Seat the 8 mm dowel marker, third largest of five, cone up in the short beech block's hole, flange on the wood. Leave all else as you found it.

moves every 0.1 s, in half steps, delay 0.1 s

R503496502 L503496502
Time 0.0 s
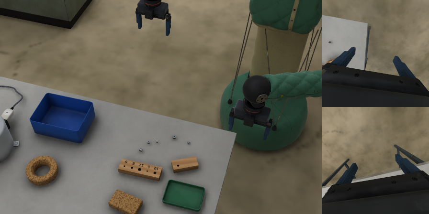C548 R487767595500600500593500462110e453732715 L570793483500600500593500462110e689753525

R503498495
R502502485
R501508466 L502498501
R499514446500502500500
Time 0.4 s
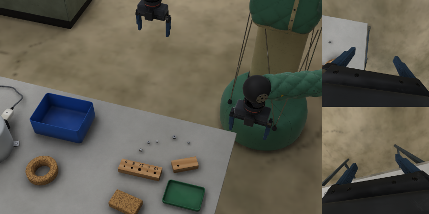C548 R487768591500600500593500462110e453731712 L570793484500600500593500463110e689753525

R500520424
R500526409499504502500e505480404
R498528400e509478397
R498528397499502502460
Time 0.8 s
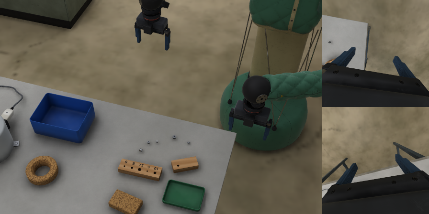C548 R486774574500600501592500460110e454727696 L570793483500600500593500462110e689753525

R498530397498502499460
R498528397497504501460
R496528396499504502460e523498389
R498528397499504502460e528498384
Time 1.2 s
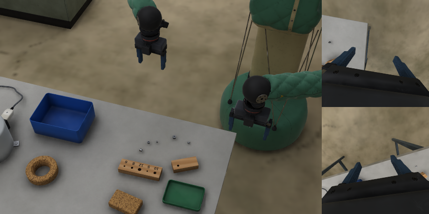C548 R485782549500600501591500458070e457726676 L570793483500600500593500463110e689753525

R498528397497502501460e531504388
R499530395497502501460
R497530394497502501476
R496530396499504502500
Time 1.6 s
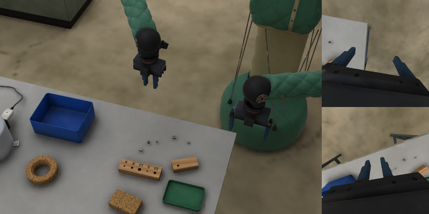C548 R484789527500600500590500457026e463727656 L570793483500600500593500463110e689753525

R498532397499504502500
R498534400e555524386
R498542404497502501500e557530390
R498550408e561538392
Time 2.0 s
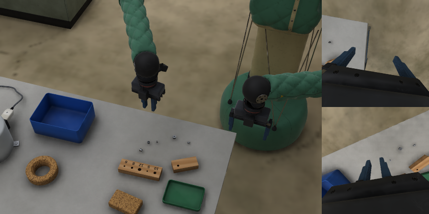C548 R484796509500600501589500455026e473730636 L570793483500600500593500462110e689753525

R499556423499502502500
R499552434
R497538457
R499524474
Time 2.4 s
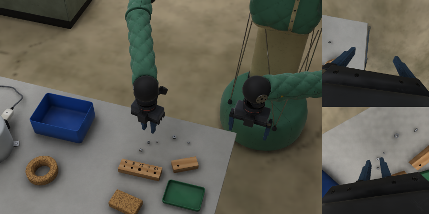C548 R483807495500600501589500454026e481737623 L570793483500600500593500462110e689753525

R501512487
R501502494
hold
hold
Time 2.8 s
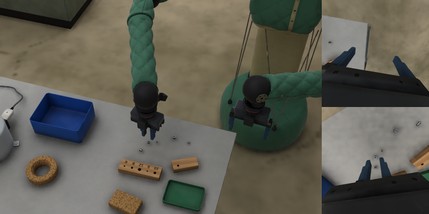C548 R483809493500600500589500454026e483738621 L570793483500600500593500463110e689753525

hold
R503496502
hold
hold
R505492503
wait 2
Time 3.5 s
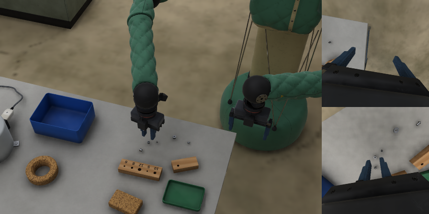C548 R483809493500600500589500454026e482738621 L570793483500600500593500462110e689753525

hold
hold
R503496502
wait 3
R501500503500500500495
R501506503
R500516500
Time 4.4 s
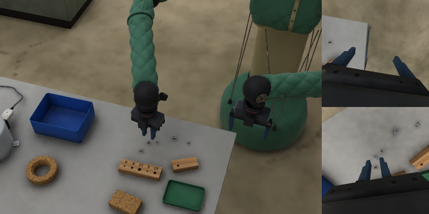C548 R483810494500600500589500454021e482738621 L570793483500600500593500462110e689753525

R500524500
R500530500
R499530502
R502520501
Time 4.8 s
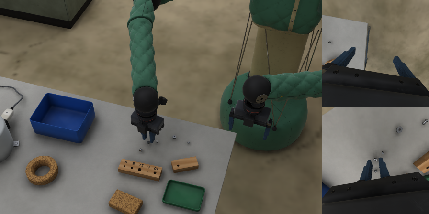C548 R482817493500600501589500454021e483742620 L570793483500600500593500462110e689753525

R502510501
R503502502
hold
hold
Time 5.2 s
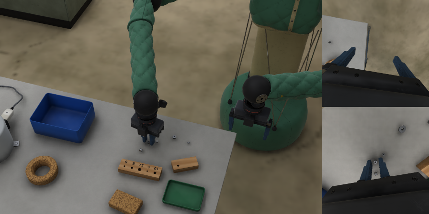C548 R483818493500600500589500454021e482743620 L570793483500600500593500463110e689753525

hold
R502496501500500500493
hold
R503496502500500500493
R503496502499500502495
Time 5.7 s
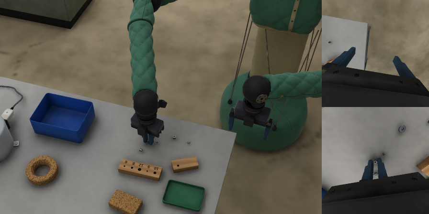C548 R482818493500600500589500454011e483743620 L570793483500600500593500462110e689753525

R502496501499500502496
hold
R503496502500500500497
hold
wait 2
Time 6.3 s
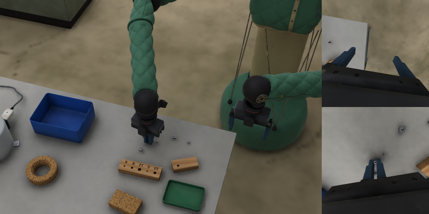C548 R483818493500600500589500454009e482742620 L570793483500600500593500463110e689753525

R502488501
R502478501
R502460501
R504448500
R517440487
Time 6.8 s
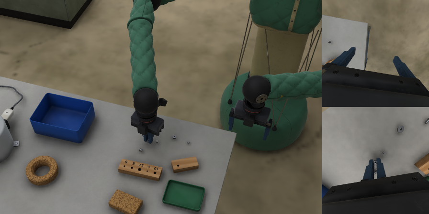C548 R482813493500600500589500454009e482740621 L570793483500600500593500462110e689753525

R533444471
R552462451
R560482440
R566496434e588520408 L502498501
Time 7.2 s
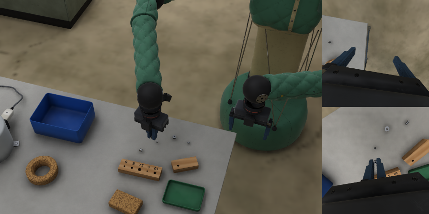C548 R491804484500600500589500454009e490738612 L570793483500600500593500462110e689753525

R564496433e596522408
R562496437e599526414
R562498441
R556504447
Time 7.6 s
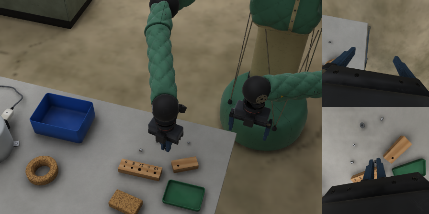C548 R504804470500600500589500454009e505739599 L570793483500600500593500462110e689752525

R543512458
R528522477 L501496503
R511524493
R501518503
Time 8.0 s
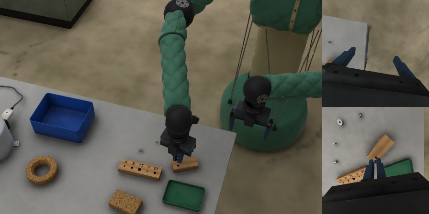C548 R510808464500600500589500454009e514742593 L570793483500600500593500462110e689752525

R500508504
R501502505
hold
R502498504
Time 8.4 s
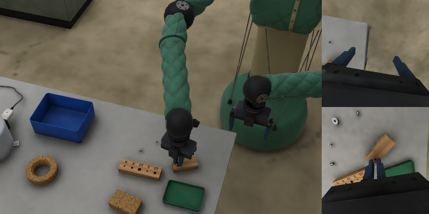C548 R510810464500600500589500454009e513743592 L570793483500600500593500463110e689752525

hold
hold
R501496503
hold
hold
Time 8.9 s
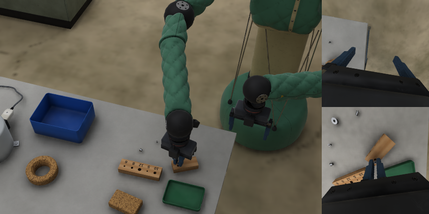C548 R510811464500600500589500454009e514743592 L570793483500600500593500462110e689752525

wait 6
R502498504
R501502505
R501504505
R500502504
R501500503
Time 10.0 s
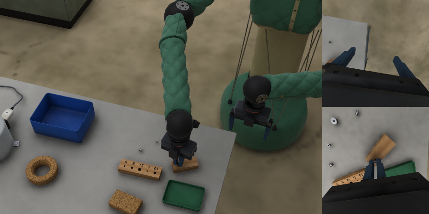C548 R510812464500600500589500454009e513744592 L570793483500600500593500462110e689752525

R502500504
R502502504
hold
R501500503
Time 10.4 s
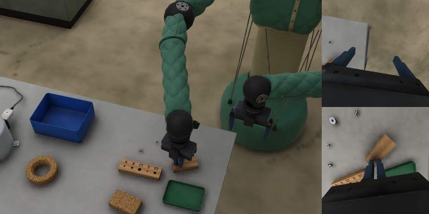C548 R510812464500600500589500454009e514744592 L570793483500600500593500462110e689752525

R501496505
hold
hold
hold
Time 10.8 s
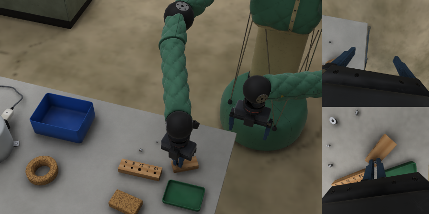C548 R510812464500600500589500454009e513744593 L570793483500600500593500462110e689753525

hold
hold
R501494503
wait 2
R502494504
hold
R502496501
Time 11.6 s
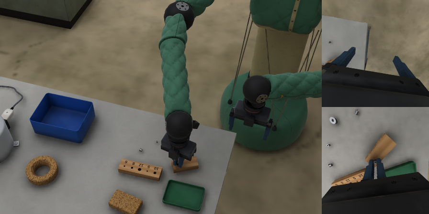C548 R509812464500600500589500454009e513744592 L570793483500600500593500462110e689752525

R501500503
hold
R501500505
R502500504
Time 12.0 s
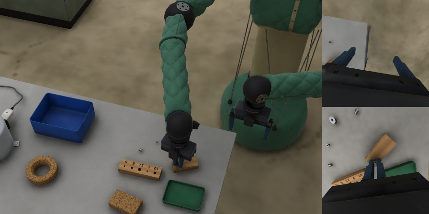C548 R509812464500600500589500454009e514744592 L570793483500600500593500462110e689752525

R502502504
hold
R501504503
R501506503
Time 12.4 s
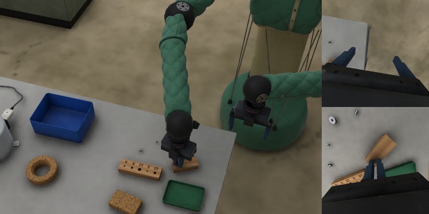C548 R509812464500600500589500454009e514745592 L570793484500600500593500462110e689753525

R502496504
hold
hold
hold
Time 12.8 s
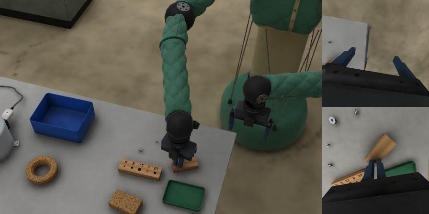C548 R510812464500600500589500454009e514745592 L570793483500600500593500463110e689753525

hold
hold
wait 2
R500494504
hold
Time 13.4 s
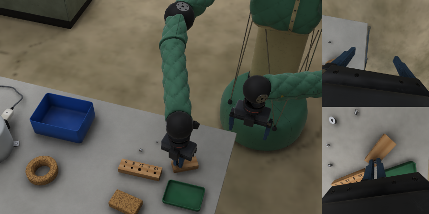C548 R509812464500600500589500454009e514744592 L570793483500600500593500463110e689752525

hold
R501498505
R501500505
hold
R501500503
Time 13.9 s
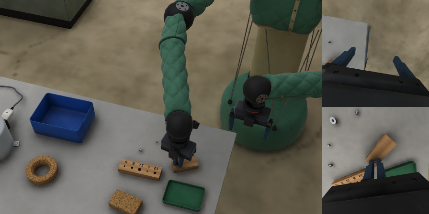C548 R509812464500600500589500454009e513744593 L570793483500600500593500462110e689752525

hold
R502502504
R501504505
R501496505
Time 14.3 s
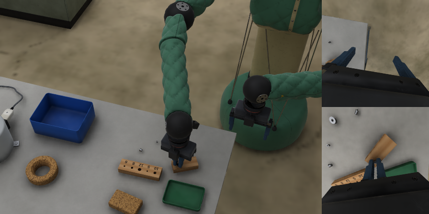C548 R510813465500600500589500454009e513745592 L570793483500600500593500462110e689753525

hold
hold
hold
R501496503
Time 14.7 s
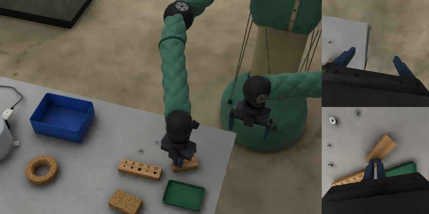C548 R509813465500600500589500454009e513744593 L570793483500600500593500462110e689752525

hold
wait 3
R501498503
R501500503
R502502504
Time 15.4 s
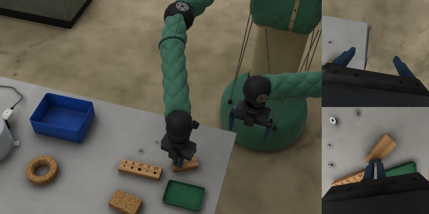C548 R509813464500600500589500454009e513745592 L570793483500600500593500462110e689752525

hold
R502504504
R501502503
R501500503
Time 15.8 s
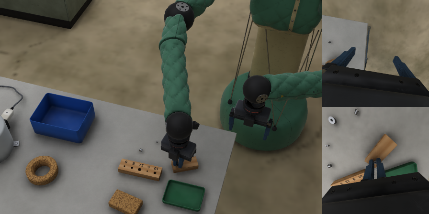C548 R509814464500600500589500454009e514745592 L570793483500600500593500462110e689753525

R501498505
hold
hold
hold
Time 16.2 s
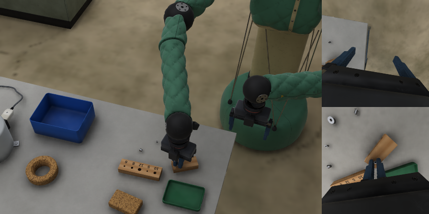C548 R509814465500600500589500454009e513745592 L570793483500600500593500463110e689752525

hold
R501498503
R499498502
hold
R501500503
hold
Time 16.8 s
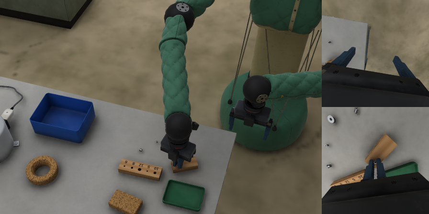C548 R509814464500600500589500454009e514745592 L570793483500600500593500462110e689753525

hold
R502498504500500500506
R502498504500500500517
hold
R501496505
R501488505
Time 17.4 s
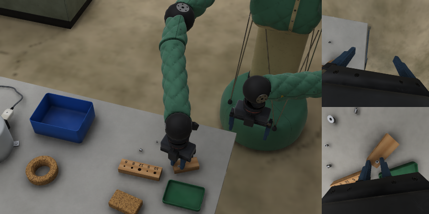C548 R509814464500600500589500454026e514745592 L570793483500600500593500462110e689753525

R501476503
R501454503
R502436504
R501426505
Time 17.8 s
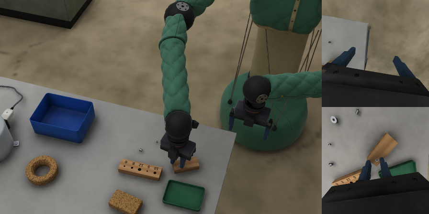C548 R509809464500600500589500454026e513742593 L570793483500600500593500463110e689752525

R502430504
R501446505
R502464504
R501484503
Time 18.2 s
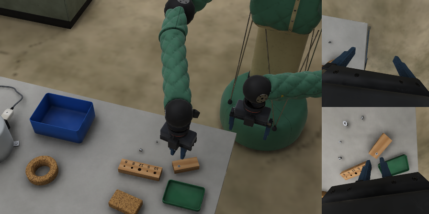C548 R509796464500600500589500454026e514737593 L570793483500600500593500462110e689753525

R501492503
hold
R501496505
hold
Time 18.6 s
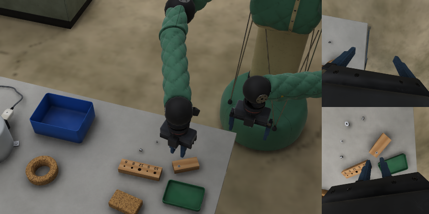C548 R509795464500600500589500454026e514736593 L570793483500600500593500462110e689753525

hold
hold
hold
hold
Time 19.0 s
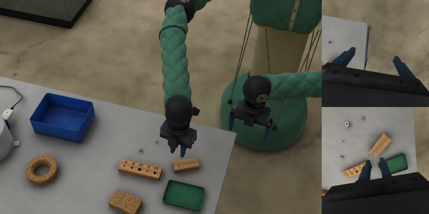C548 R509795464500600500589500454026e514736593 L570793483500600500593500463110e689752525

hold
hold
hold
hold
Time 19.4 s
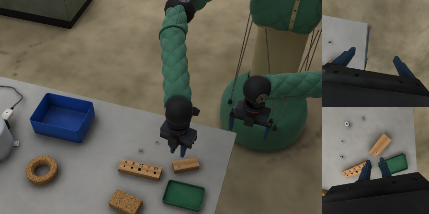C548 R509795464500600500589500454026e514736593 L570793483500600500593500463110e689752525

done
